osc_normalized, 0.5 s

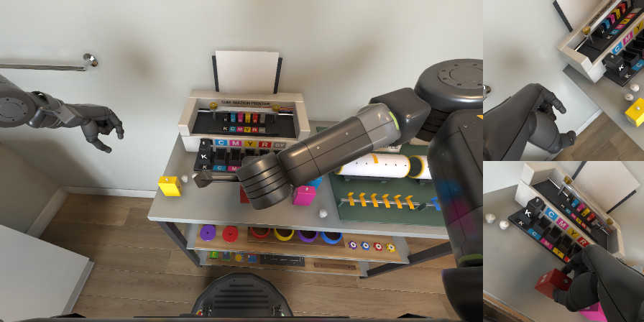R 349 -20 113, 0 -1 -100, 100 -1 0, 12, tips 15 27 124, 15 65 125, 7 44 65, -10 41 58, -21 40 53. L 441 343 192, 0 -1 -100, -96 27 -1, 21, tips 15 -22 124, 15 -72 126, 7 -44 74, -10 -40 66, -21 -39 59. Base. Head 0 50. Camera 80 3 563, 62 0 -78, 0 -100 0

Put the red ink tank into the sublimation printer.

[0.274, -0.090, 0.023, 0.001, 0.009, 0.545, 1.00, 0.000, 0.000, 0.000, 0.000, 0.000, 0.000, 0.000, 0.003, -0.006, -0.005, 0.013, -0.015, -0.002, 0.007, -0.007, 0.000, 0.000, 0.000, 0.000, 0.000, 0.000, 0.57, 0.000, 0.000, 0.000, 0.000, 0.000, 0.000, 0.000, 0.000, 0.000, 0.000, 0.000, 0.000, 0.000, 0.000, 0.000, 0.000, 0.000, 0.000, 0.000, 0.000]
